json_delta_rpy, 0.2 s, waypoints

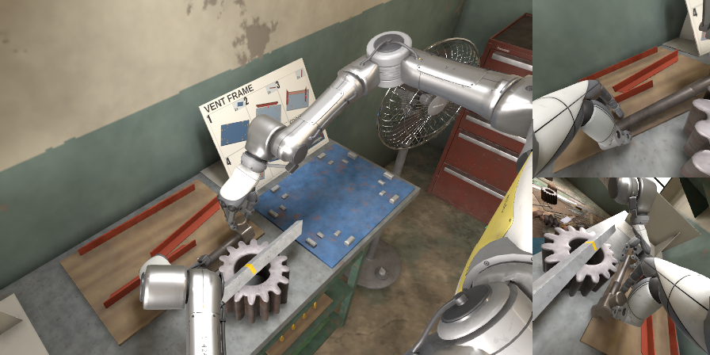R 611 77 98, 0 -1 -100, 14 99 -1, 13, tips 15 30 134, 16 70 135, 7 48 67, -11 47 60. L 644 276 35, -3 -26 -97, -99 13 -1, 18, tips 15 -27 134, 16 -75 135, 7 -47 80, -11 -44 72. Base. Camera 177 543 834, 44 -58 -68, -79 -61 0

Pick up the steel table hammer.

{"right": {"position": {"x": -0.7, "y": -0.1, "z": 1.3}, "rotation": {"roll": 0.4, "pitch": 0.2, "yaw": 0.0}, "grip": 0.00, "thumb": {"thumb_x": 4.7, "thumb_y": 39.3, "thumb_z": -17.8}, "index": {"index_x": 8.4, "index_y": -40.1, "index_z": -20.0}, "middle": {"middle_x": 0.0, "middle_y": 0.1, "middle_z": 0.0}, "ring": {"ring_x": 0.0, "ring_y": 0.1, "ring_z": 0.0}}, "left": {"position": {"x": -0.4, "y": -0.7, "z": -0.2}, "grip": 0.12, "thumb": {"thumb_x": 1.0, "thumb_y": -5.0, "thumb_z": 0.0}, "index": {"index_x": 0.0, "index_y": 3.0, "index_z": 0.0}, "middle": {"middle_x": -0.1, "middle_y": 0.0, "middle_z": 0.6}, "ring": {"ring_x": 0.0, "ring_y": 0.0, "ring_z": 0.1}}, "base": {"forward": 0.1, "left": 0.0, "turn_left": 0.0}}
